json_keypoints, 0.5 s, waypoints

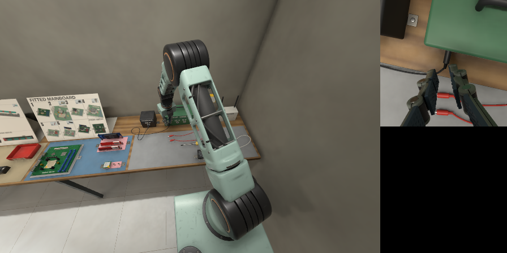R 601 180 95, 18 8 -98, 41 -91 0, 21. Camera -4 123 751, 63 -10 -77, -16 -99 0
{"arm": {"points": [579.8, 170.7, 212.8, 592.5, 198.8, 95.0, 609.2, 161.8, 95.0]}}

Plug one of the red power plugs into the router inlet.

{"arm": {"points": [564.6, 155.5, 211.6, 558.9, 186.3, 94.0, 593.9, 165.8, 94.0]}}
